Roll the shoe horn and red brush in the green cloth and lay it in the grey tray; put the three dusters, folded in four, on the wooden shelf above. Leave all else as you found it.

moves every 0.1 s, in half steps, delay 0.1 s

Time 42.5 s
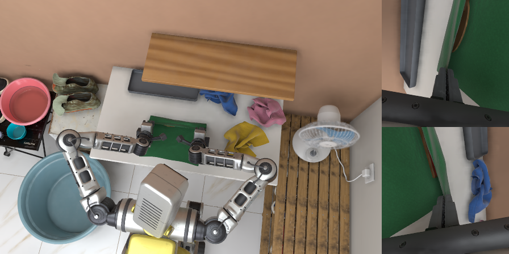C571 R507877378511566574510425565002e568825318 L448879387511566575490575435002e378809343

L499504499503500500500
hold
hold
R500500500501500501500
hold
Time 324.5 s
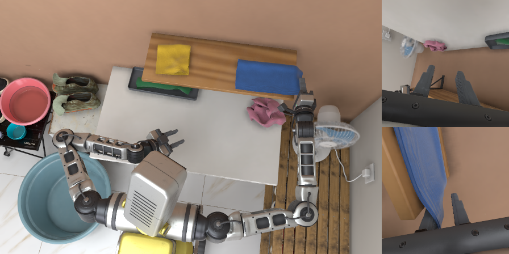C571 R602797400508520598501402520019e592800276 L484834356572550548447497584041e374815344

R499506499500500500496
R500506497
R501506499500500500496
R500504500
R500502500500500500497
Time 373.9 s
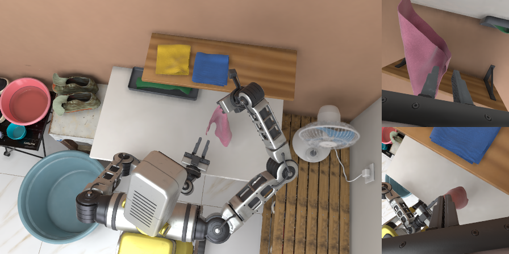C571 R524786373465590527579513560002e574783312 L510848357535496593406500535026e422852330

hold
hold
hold
hold
L500500508
L502500515
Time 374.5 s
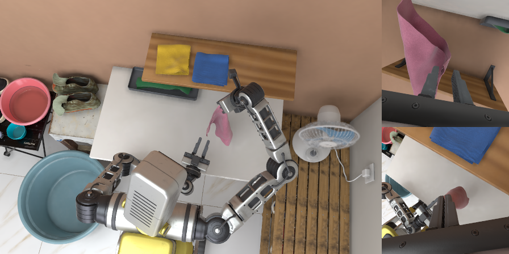C571 R524786373465590527579513560002e574783312 L510848357536497593407500536026e422852330

L502500521
L502500521
L501500520
L499500516500500500497
L496500510500500500497
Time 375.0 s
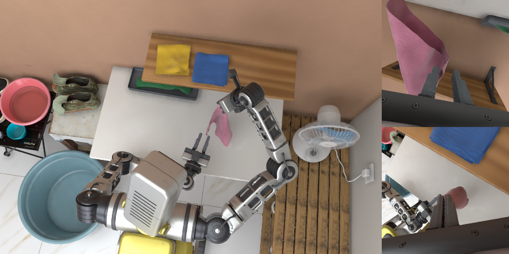C571 R524786373465590527579513560002e574783312 L510849363535496593406500535026e422851331

L493500507500500500496
L495500509
L498500511500500500495
L501500514
L503500514500500500496e503492508
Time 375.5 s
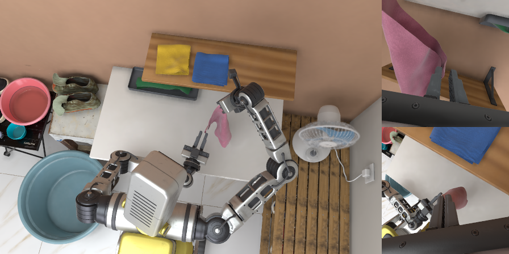C571 R524786373465590527579513560002e574783312 L509848365535496593406500535015e420851332

L508500512
L510500509500500500497
L510500504
L508500500500500500497
hold
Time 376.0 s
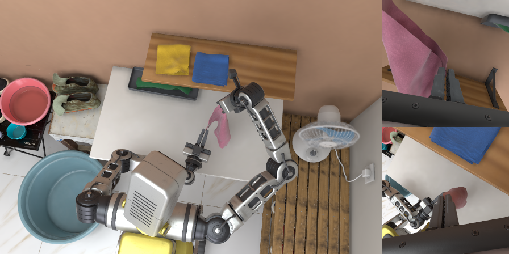C571 R524786373465590527579513560002e574783312 L511848368535496593406500535002e422849333

hold
hold
hold
L500500500500500500506
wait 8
R503500500 L500496500499502501500
R506500500 L500490500497504503500
R510498498501498501500 L499480501493508505500
R514496497504498501500 L497470503492510506500
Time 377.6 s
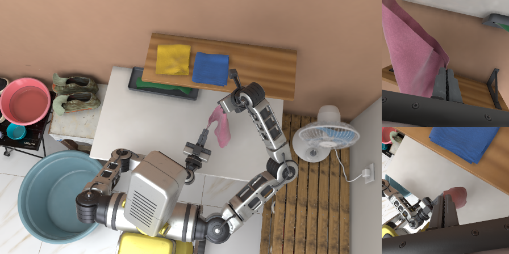C571 R525786373465590527579513560002e574783311 L512847368537498593407499537002e421849334

R520494496506496503500 L495460506489514509500
R524494495507494501500 L496452504488518510500e470466533
R527494494508494500500 L496446504489522512500e469456537
R527494494510492498500 L496446504491522513500e471454535
R528494493510490498500 L496448504492520517500
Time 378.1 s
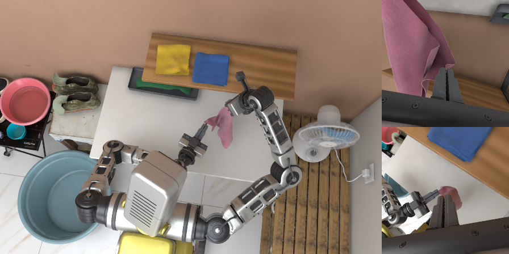C571 R531785371463587531576510564002e577785308 L511835369551512585415495552002e415842341

R528496493510488495500 L497452503494516519500
R529496494512486492500 L497454503497514519500
R527496494514484488500 L497458503498514517500
R527496494515482484500 L497460503498514517500
R525496496515478481500 L497462503498512517500
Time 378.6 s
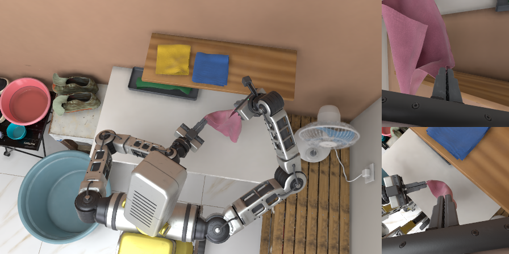C571 R538784370465586536567497574002e580786303 L510823370560524576425484564002e411830348

R527496494515476481500 L499464501499512516500e491452519
R527496494515474478500 L499466501501514514500
R525496493515474478500 L499466501501514514500
R524494495515476478500 L499466501502512515500
R525494496513478480500 L499468501502512515500
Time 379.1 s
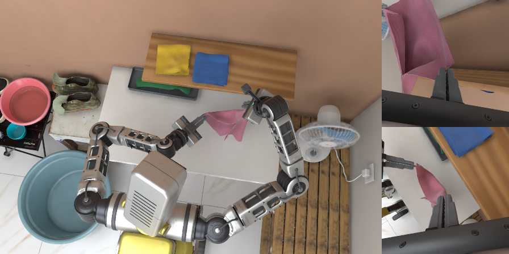C571 R545783368472587541546475585002e582786300 L509813370565533569436474573002e408818352

R525496496512478481500 L499468501504512517500
R525496496512482484500 L499470504506512517500
R527496494512486487500 L500470503506514517500
R525496496511490491500 L501470501508514518500
R525494496511492494500 L501470501511514521500
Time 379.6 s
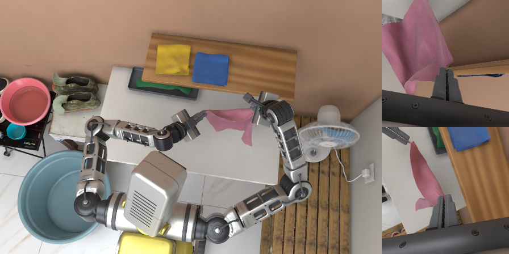C571 R553781367479585547525458587002e585787296 L509804371567541562452460578002e407805354

R525494496510494495500 L504470501514516523500
R524494497510494495500 L506470503517518523500
R522494496510494495500 L507472501518520525500
R522492496510496495500 L509474502518520525500
R522492496511496494500 L511474499518520525500
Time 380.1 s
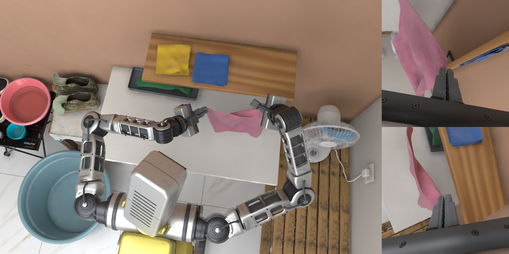C571 R559780366479582553519450584002e587788292 L510797371567547558474442577002e407796355

R521492498511496494500 L513474501520522526500
R524492497511496497500 L514474499520522526500
R525492496511496497500 L516474501520520523500
R527492494511498497500 L516474501518518522500e512458492
R525492496511498497500 L517476502517518520500
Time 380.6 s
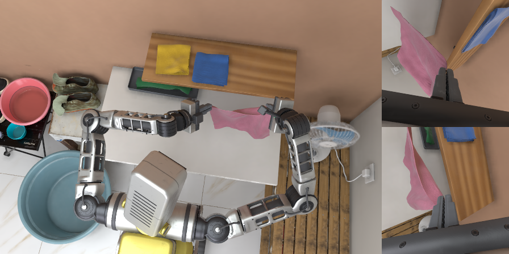C571 R566777365481576562514440579002e589790286 L515789371566553554506425566002e411783353

R528492496511498497500 L518474501515516516500
R528492496513500495500 L521476500512512514500
R531492496513500495500 L521474500508508510500
R534492496513500498500 L523476502505504507500
R539494495513500498500 L526476504504500504500
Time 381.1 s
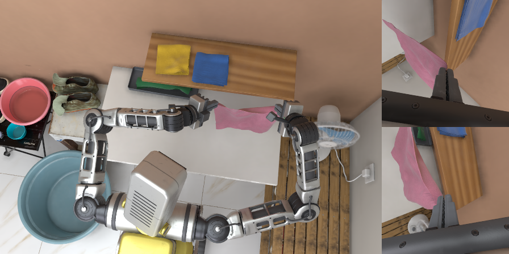C571 R573775364483570569511432572002e591791281 L519783371565555552520421558002e416778352

R545494498514500497500 L531476504507498501500
R551492500515502495500 L538476505513494498500
R555494504515502495500 L546476506517492496500
R557494506515502495500 L548478506518492495500
R554494506514502497500 L547480508517490494500
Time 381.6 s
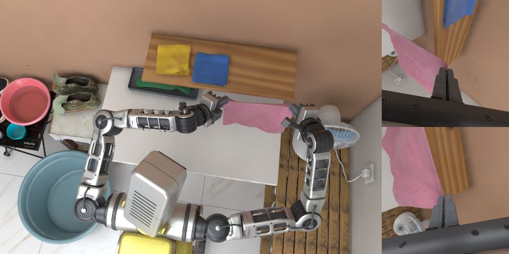C571 R586774364486561578509423563002e593793274 L530777373563550560518416551002e426773348

R546494506513504498500 L540484507514490494500
R536496505510502498500 L531488504511492494500
R524498503507502498500 L520490505507496495500
R516498501 L510494504504496498500
L504498501
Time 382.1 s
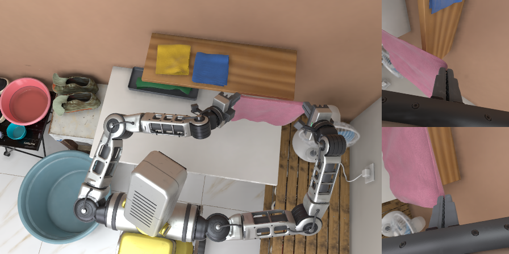C571 R596773366488554583508417555002e593794270 L538773374560540569511410543002e436771344

L501500499501500499500
L500500500
L499500501
hold
hold
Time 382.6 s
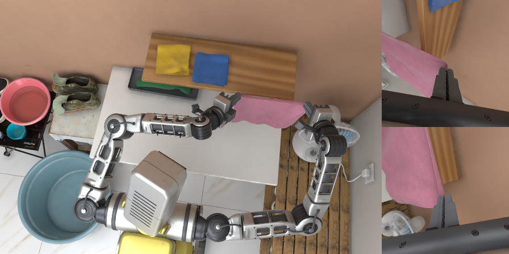C571 R596773366488554583509417555002e593794270 L539773374561539569510410542002e436771344

hold
hold
hold
hold
hold
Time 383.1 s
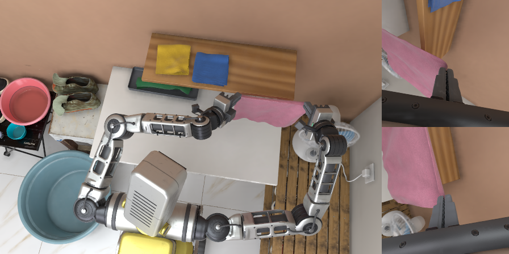C571 R596773366488554583509417555002e593794270 L539773374561539569510410543002e436771344

hold
hold
hold
hold
hold
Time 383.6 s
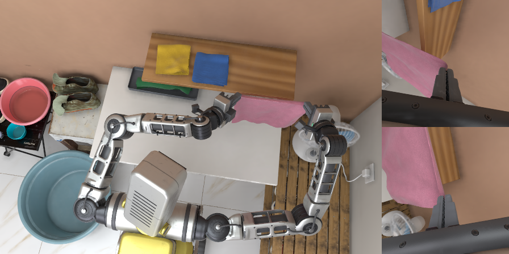C571 R596773366488554583509417555002e593794270 L539773374561539569510410543002e436771344

hold
hold
hold
hold
hold
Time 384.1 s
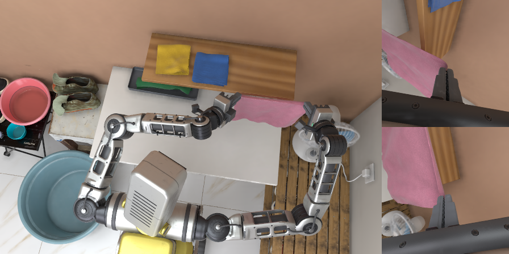C571 R596773366488554583509417555002e593794270 L539773374561539569510410542002e436771344

hold
hold
hold
hold
hold
hold
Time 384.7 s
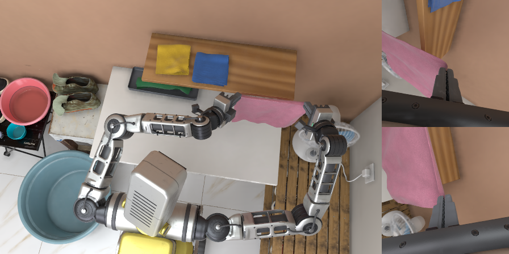C571 R596773366488554583509417555002e593794270 L539773374561539569510410542002e436771344

hold
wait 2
R500500503501500499500 L500500503
R502500507 L500500506503500500500
R503500511504500498500 L502500510504500498500
R504498517506500500500 L502498515506500500500
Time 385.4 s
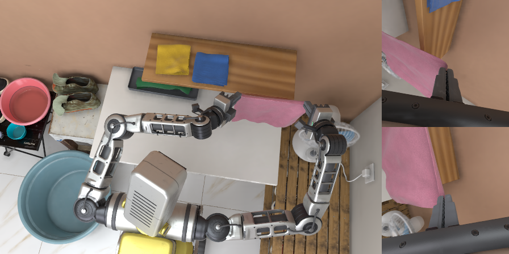C571 R596772367489553584508416554002e593794271 L539773375561538569510410541002e436771344

R504498522508500500500 L503496524507502498500
R504496528510500498500 L504496528510502495500
R506494532511500497500 L504494534511502497500
R506492535513500498500 L504492534511500497500
R506492535511500499500 L504492534511500497500
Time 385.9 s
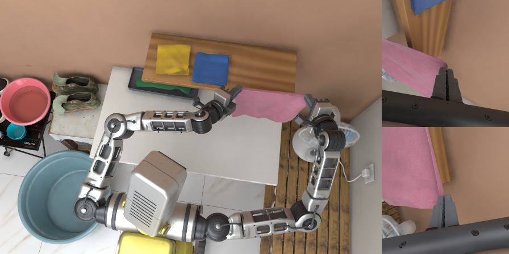C571 R598771374489546588507412547002e593795273 L540772382563532571508406534002e436773345

R504490534508500500500e495498517 L506490535510500498500
R506488535508502500500e497494521 L506488535510500498500e503498497
R507484534510502498500 L504486534510500498500
R504484534508500497500 L503482532508500497500
R506482532507500498500 L506482532508500497500
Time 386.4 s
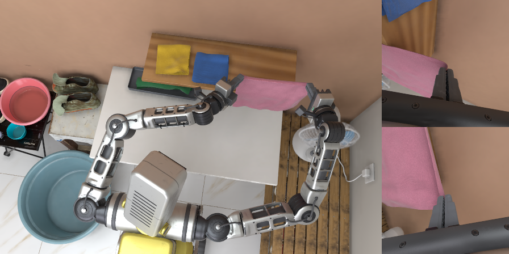C571 R599768383490539592506408539002e592795279 L541769392563524574507404525002e437773345

R504482531507500498500 L504482531510500498500
R506482529508500500500 L504482528510500498500
R504480528508500500500 L504480528508500497500
R504478525508502500500 L506478527508500497500
R504476525507502498500 L504476525508500497500
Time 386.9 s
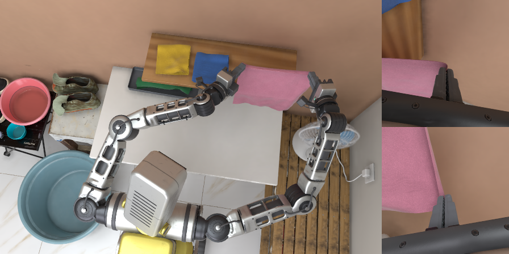C571 R600763391489532594505406533002e589793287 L543764400564516575504402518002e439774344

R503476524507500498500 L504474522510500498500
R504474522507500498500 L501474523508500500500
R505472521510500498500 L501472523507500498500
R502470521508500500500 L502470521508500497500
R502468521507500498500 L504470520508500497500
